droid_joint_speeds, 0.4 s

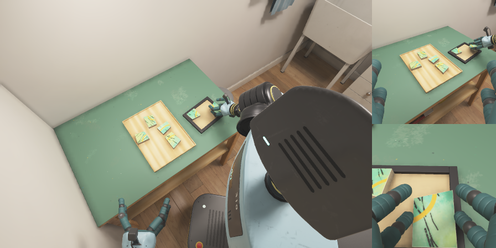R joints -51 5 37 93 104 -9 19, 170 -567 62, 65 -47 -60, -59 -80 -1, 47, tips 19 -32 131, 19 31 131, -19 32 132, -19 -32 131. L joints -6 44 -9 137 93 -58 44, 352 53 389, 16 -92 -34, -98 -17 0, 112, tips 19 66 131, 19 -66 131, -19 -66 131, -19 66 131. Torso joints 860. Base. Camera 212 131 1047, 9 -49 -87, -99 -17 -1

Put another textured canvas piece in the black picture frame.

[0.03, 0.00, -0.05, -0.02, -0.05, 0.11, 0.01, 0.58, 0.000, 0.000, 0.000, 0.000, 0.000, 0.000, 0.000, -0.001, -0.003, 0.000, 0.002, -0.002, 0.00, 0.00, 0.00, 0.00, 0.00, 0.00, 0.00, 0.00, 0.000, 0.000, 0.000, 0.000, 0.000, 0.000, 0.000, 0.000, 0.000, 0.000, 0.000, 0.000, 0.000, 0.000, 0.000, 0.000]
